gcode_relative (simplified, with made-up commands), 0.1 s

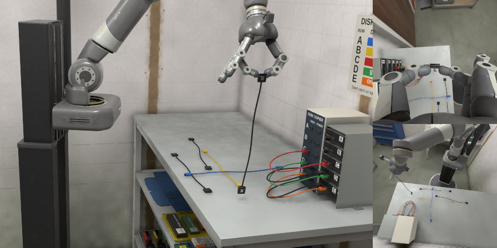R 635 -336 413, 8 -46 -88, -98 -18 0, 16, tips 0 -21 158, 30 104 173, 0 18 160, -30 108 170. Base. Camera 432 -1663 613, 0 97 -26, 100 2 5

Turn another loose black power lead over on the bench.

G91 G1 X0.0 Y0.0 Z0.0 A0.0 B0.0 C0.0 S1.1
